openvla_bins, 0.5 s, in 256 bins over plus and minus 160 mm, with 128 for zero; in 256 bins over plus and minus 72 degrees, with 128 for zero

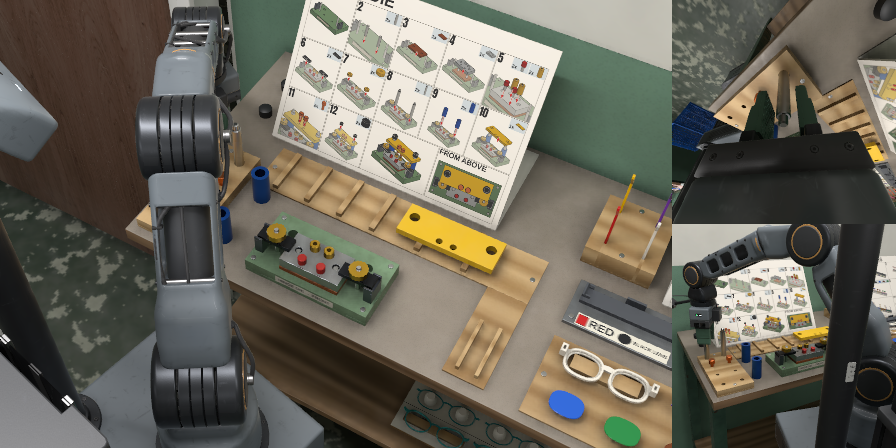R -205 -166 1480, -2 62 78, 86 -39 33, 29. Base. Camera 1152, 1 -62 -78

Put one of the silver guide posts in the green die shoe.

128 128 128 128 129 128 5 128 128 128
